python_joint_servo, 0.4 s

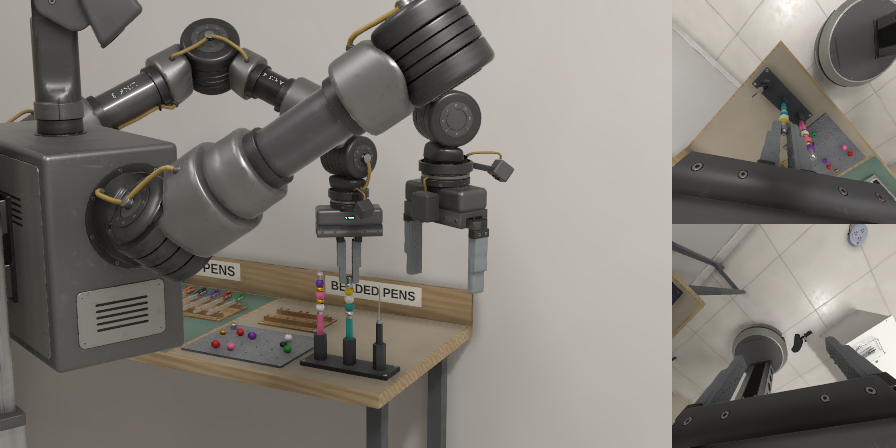R joints 143 46 -128 122 -75 31 158, 427 -347 278, 0 0 -100, 0 -100 0, 110. L joints 118 -1 -128 83 -54 33 -127, 568 50 167, 0 0 -100, -85 53 0, 11. Torso joints 670. Camera -478 -1349 640, 58 79 -21, 81 -59 -1
right.servo_j([2.499, 0.809, -2.232, 2.127, -1.316, 0.543, 2.750])
right.gripper.move(0.110)
left.servo_j([2.068, -0.024, -2.239, 1.448, -0.945, 0.574, -2.211])
left.gripper.move(0.011)
torso.move(0.670)

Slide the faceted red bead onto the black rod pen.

left.servo_j([2.079, -0.023, -2.234, 1.448, -0.953, 0.585, -2.202])
left.gripper.move(0.026)
